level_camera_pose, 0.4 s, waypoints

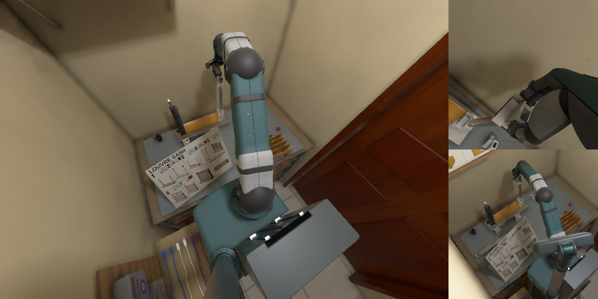R -29 536 799, 18 98 -5, -38 12 92, 28, tips 14 25 124, 23 68 125, 6 68 125. Base. Camera 1695, 0 86 51, 100 0 0
R493634450518598495462512592028t500500500i500500500m500500500 B500500500

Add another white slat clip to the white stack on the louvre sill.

R493671450527595518445499583013t502511497i499494499m500495498
